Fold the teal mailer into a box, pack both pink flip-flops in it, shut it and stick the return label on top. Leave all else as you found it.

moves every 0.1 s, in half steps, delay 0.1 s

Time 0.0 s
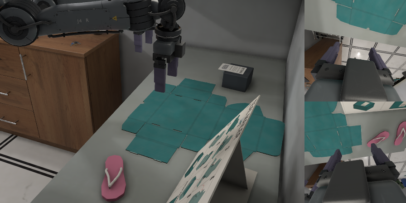C531 R508602447500600500462500407094e418554434 L489613545500600500462500407094e400571544

hold
L484500484
L459500460e460492521
L441502442e447486531
L436500439e445484526
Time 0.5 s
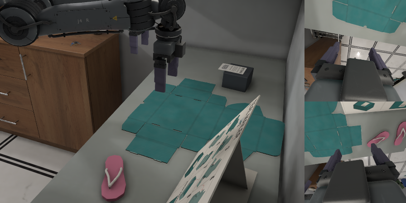C531 R508602447500600500462500407094e418554434 L482613538500600500462500407094e393569548

L455500455
L480500479
hold
hold
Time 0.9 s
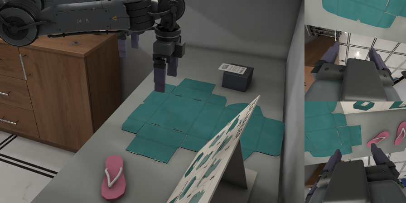C531 R508602447500600500462500407094e418554434 L475613532500600500463500407094e387567550

hold
B502503502
B508511507
B517522513
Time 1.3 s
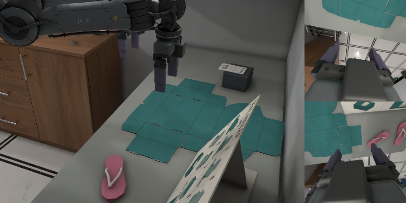C531 R509602449500600500463500407094e421554436 L476613533500600500463500407094e389567551

B524532519
B530541524
B533547528
B535549530
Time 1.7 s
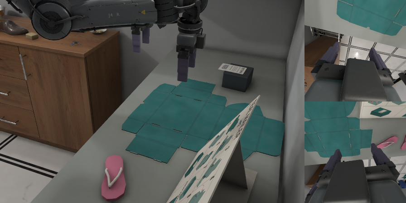C531 R530602469500600500470500405094e442554450 L491613552500600500470500405094e402567563

B535549530
B534546528
B530541525
B524533520
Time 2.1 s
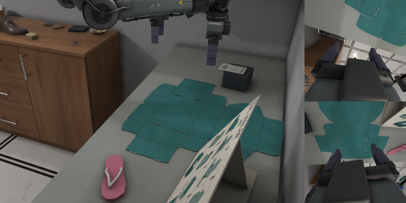C531 R553602497500600500478500402094e466554469 L507613575500600500478500402094e417567578

B517524514
B510513508
hold
hold
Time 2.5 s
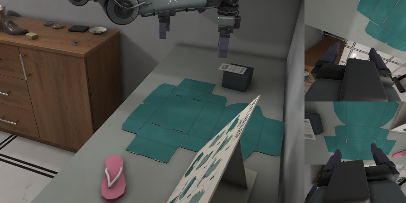C531 R560602506500600500481500402094e474554476 L512613583500600500481500402094e422568584

hold
L501500503
hold
hold
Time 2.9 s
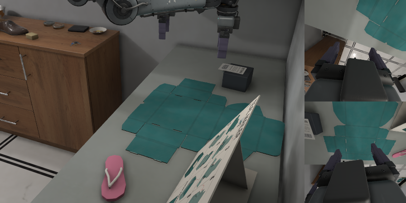C531 R559602505500600500481500402094e474554476 L511613583500600500481500402094e421567583

hold
hold
R468526502495492492496 L518522466498528499476
R438552503492484486500 L535546432497554498500
R422564503490480485500 L537554417494564499500
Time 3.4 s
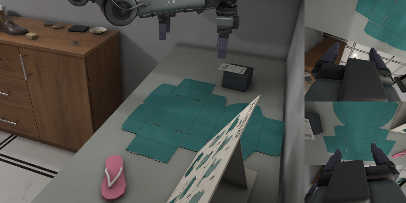C531 R555606506504600498485498401094e466560473 L514616578500600499467499406094e425569582

R426560507489480484500 L540552419495564497500
R429560510489480484500 L544550421495564497500
R426560507490478485500 L541552422495564497500
R424558506490474489500 L540552419493564496500
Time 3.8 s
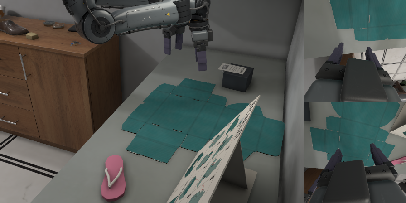C531 R538619508517598491500491400090e453567460 L523628560500600495426497432070e435571577

R424558506491468495500 L540552419493564496500
R422556507491458499500 L541550422495564497500
R418554505490448506500 L541550422495564497500
R418554505489444507500 L539552421493564496500
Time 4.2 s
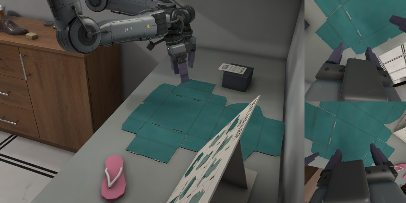C531 R521631509523597489527483405090e445569449 L532640543499600491403497476070e449572573

R418552505489446507500 L539552421493562496500
R418552505488446509500 L539552421495564497500
R421552504489448510500 L539550426496560500500
R435544504493458508500 L528548449497542505500e585472466
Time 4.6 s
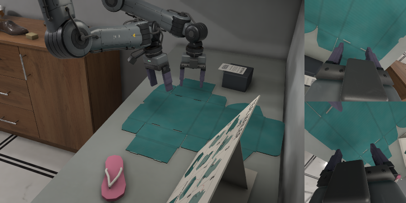C531 R502643510522597490564478427090e443568442 L540652525495599489403498524070e470568569

R452534502494468506500 L513544473503522511500e572470464
R458530505494472506500 L506546482505514515500
R468542507498476511500 L509540489505510512500
R488568512506482522500 L505528496
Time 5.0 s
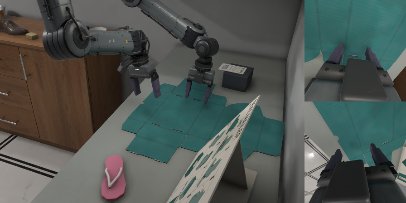C531 R491651511519598491582479447090e443568441 L544662519485599492410490542070e488559560

R500578516510490527500 L496522502501500503500
R499560513509496517500 L488518509
R503532502 L487516511
R502514497 L480522514
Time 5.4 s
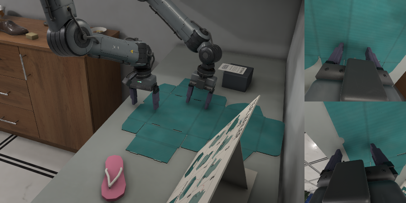C531 R491665513506600497587493452090e443569450 L544665518484598492410489543069e490558560

L476526516
hold
hold
L476524516
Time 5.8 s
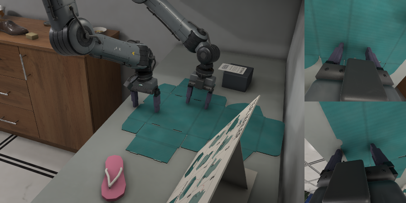C531 R492666513506600497587493451090e444569450 L544666518487599491410492543069e487560561

hold
R493498500
R492498502
hold
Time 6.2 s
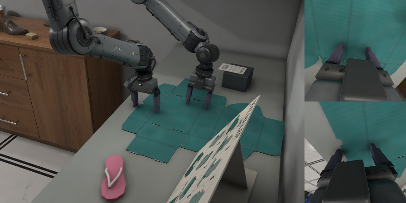C531 R492666513507600497587493451090e443569450 L544666518488599491410493543069e487560561

hold
hold
R505502496
R512504491
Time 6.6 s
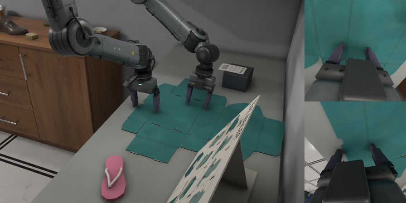C531 R492666513507600497587493451090e444569450 L544666518488599491410493543069e487560561

R515502490
R513502494503500499500
R513498494513502494500
R513492494523500485500e491494444
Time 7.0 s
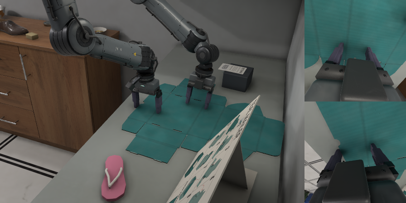C531 R493667512506600502587495452091e443569448 L544666518488599491410493543070e487560561

R515488497521490480500
R517484503511478477500 L476522516504500509500
R517478507498480471500 L480522514501500503500
R513474505490488466500 L484520511497498494500
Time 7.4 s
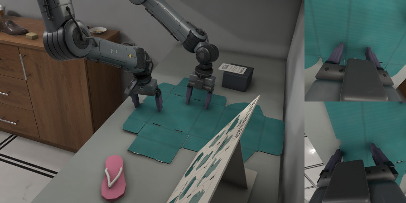C531 R494664512520597512592485463091e444567438 L544666518491599490410496543070e485562563

R512474503487496467500 L483520513493498489500
R511476502488500470500 L481518512493498489500
R511474502494500478500 L481520512495498492500
R513472501502498489500
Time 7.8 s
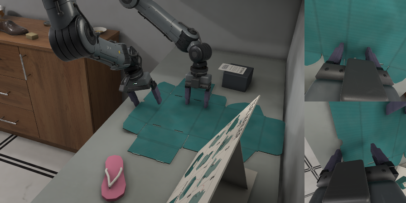C531 R494659513539592505588465468091e449564435 L544666519501599484410508543068e477566568

R521468496506498501500
R529462494508502510500
R543462486511506516500
R552466479516508521479
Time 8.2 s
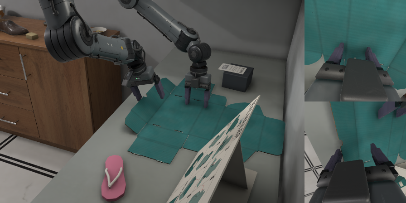C531 R499651512531594511590474466091e445564431 L544666519501599484410507543068e477566567

R557478473519510523500e484508511
R557492471521510524460
R548508470513508522500
R537522473503504518460 L481522512
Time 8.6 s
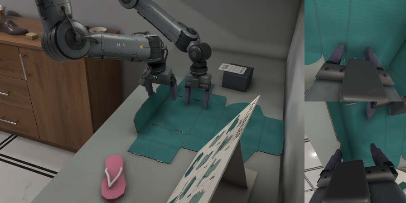C531 R511649506515596522591496458076e445566436 L544666519500599484410507542069e477566567

R534532478497502512460 L481522512500500500500
R533542480494500506500
R529552482495500501500
R523552485496500500514
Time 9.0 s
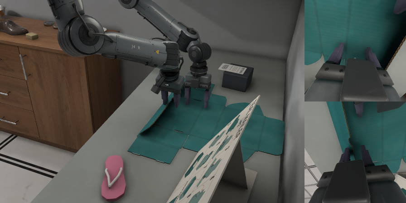C531 R518656502509597521591501458038e453565441 L544666519500599484410507542069e477566567

R497514498498500499500
R473476507500502496489
R452466514493502491500
R441476517486500489500
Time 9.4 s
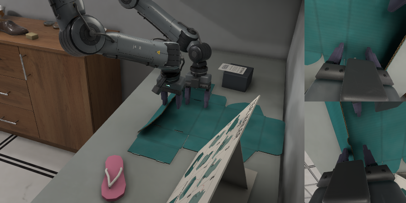C531 R514653503510598519590499457045e450566439 L544666519500599485410507543069e477566567

R440492516478502487500
R440502511469504486500
R439506513466504487500
R444506513470502487500
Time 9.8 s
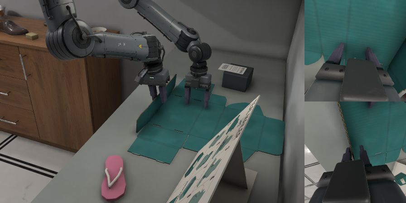C531 R502652505520598497588481457027e446566437 L544666519500599484410507543069e477566567

R464504506482502492500
hold
hold
R494502503499498502472
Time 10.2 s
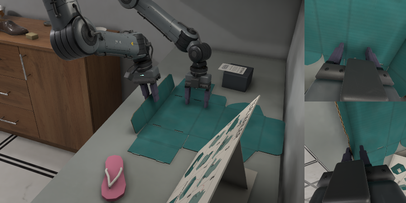C531 R498653506524596489587474458027e448566437 L544666519500599484410507543069e477566567

hold
hold
hold
hold
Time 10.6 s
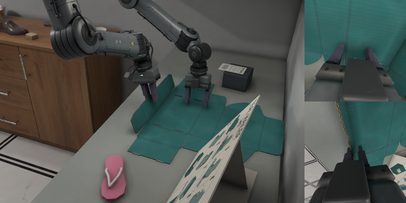C531 R498653506523597489588474459006e448566438 L544666519500599484410507543069e477566567

hold
L484520511502500501500
L492508505506500510500
L499494502508500518500
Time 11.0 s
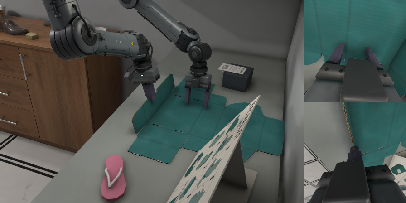C531 R497653506523597489588475460002e448566438 L543666519497599487410503543070e479565566

R495500504501498498500 L496490507505496512500
R489498507501494498500 L491490516501492503500
R482500510502492501500 L476500525500490500500
R482502510502490501500 L478502526500490500500
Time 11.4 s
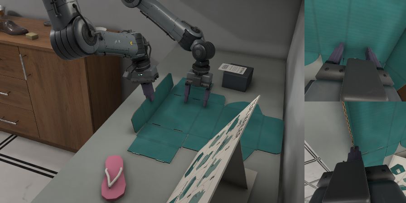C531 R495653508524597490589474463002e448566437 L541664522492599488408497538070e478566567

R487500511500490500500 L482500522500490500500
R488500509501490498500 L483502520500492500500
R491500507 L480512518
R497500501502498501518 L480522514500498500500
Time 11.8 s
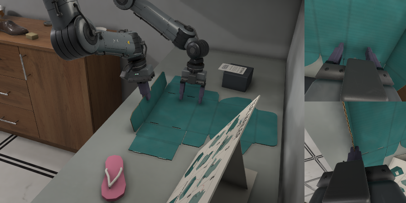C531 R493653509525596491591474468002e449565437 L537665527493599488406497533070e471568570

L484526511
L481530512
L478532513
hold
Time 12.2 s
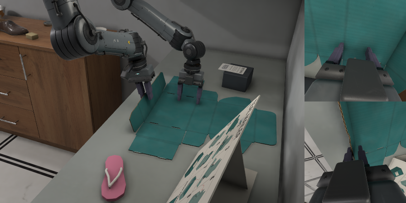C531 R493652509524597492591474468020e449565437 L536666527495599487406500533069e469569572

hold
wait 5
R495502504
hold
hold
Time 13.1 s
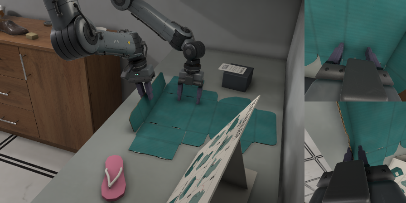C531 R493653509524597492591474468020e449565437 L536666527495599487406500533069e469569572

hold
R488466500
R481436493500502500480
R462454470503512499500
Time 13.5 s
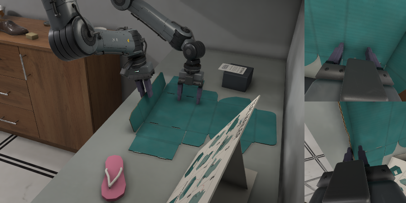C531 R492646508525597492591474468020e446565434 L536666527495599487406500533069e469569572

R446484450506526497500
R437498437508532495500
R439498438508534495500
R438500440508534498500
